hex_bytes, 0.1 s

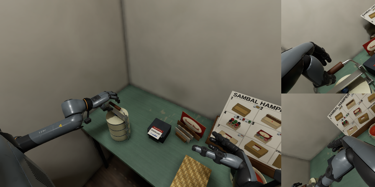R 186 380 215, -63 19 75, 75 41 52, 96, tips 17 -13 122, 29 106 123, 6 107 125, -18 107 121. L -162 539 543, 43 82 37, -61 57 -55, 38, tips 17 -20 123, 26 -74 125, 6 -74 124, -15 -74 121. Base. Camera 1627, -2 65 76, 100 3 0

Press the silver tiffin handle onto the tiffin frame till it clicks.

8008008008008008000008008008008008008008008008008008008007B97DF7598007F97F454980084B8008097B58018007B58017FE7BC800800800800
